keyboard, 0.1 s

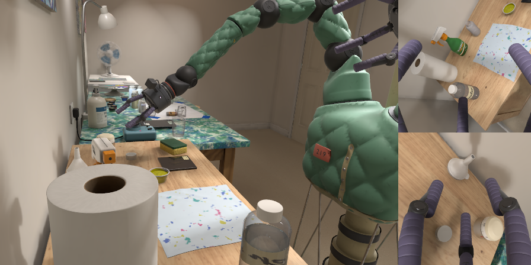R -212 222 848, -72 53 -45, -59 -81 0, 56. L 242 -21 511, -87 44 21, 31 19 93, 102. Camera 372, 1 28 96, 100 -5 0

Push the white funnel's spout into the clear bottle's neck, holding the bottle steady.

R> a18 f11 s8 i2 j3 x5 L> r1
